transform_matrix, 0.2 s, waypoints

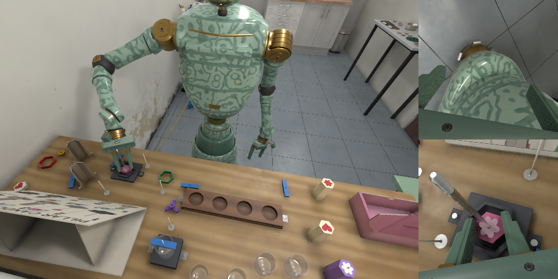R 542 -295 874, 56 32 -76, 49 -87 -1, 35. L 39 289 473, 39 -18 -90, 61 -68 40, 110. Base. Camera 931 103 1522, -68 -11 -72, -18 98 3
right matrix: 0.667 0.493 0.559 0.542 0.373 -0.870 0.321 -0.295 0.645 -0.005 -0.764 0.874; gripper: 0.035
left matrix: 0.689 0.612 0.388 0.039 0.708 -0.682 -0.183 0.289 0.153 0.401 -0.903 0.473; gripper: 0.110
base: 0.000 0.000 0.000

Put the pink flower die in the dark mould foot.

right matrix: 0.667 0.491 0.560 0.542 0.374 -0.871 0.319 -0.295 0.644 -0.004 -0.765 0.878; gripper: 0.043
left matrix: 0.687 0.610 0.395 0.039 0.710 -0.679 -0.186 0.289 0.155 0.408 -0.900 0.473
